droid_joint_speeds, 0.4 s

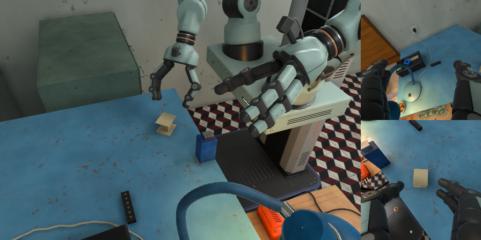R joints -7 33 33 138 72 -30 11, 451 82 96, 39 43 -81, 73 -68 0, 81, tips 0 -53 177, 15 51 178, -15 51 178. L joints -12 -40 -31 142 -41 13 63, 431 436 336, 88 1 -47, -16 -93 -32, 152, tips 0 92 177, 15 -91 178, -15 -91 178. Torso joints 391. Camera 675 816 676, -25 -71 -66, -95 33 0

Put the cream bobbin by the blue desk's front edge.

[0.04, 0.32, 0.02, -0.12, -0.19, -0.21, 0.17, 0.55, 0.000, 0.019, 0.000, 0.000, -0.017, 0.000, 0.000, -0.019, 0.000, 0.00, 0.00, -0.01, 0.00, 0.00, -0.01, 0.00, 0.00, 0.000, 0.000, 0.000, 0.000, 0.000, 0.000, 0.000, 0.000, 0.000, 0.002]
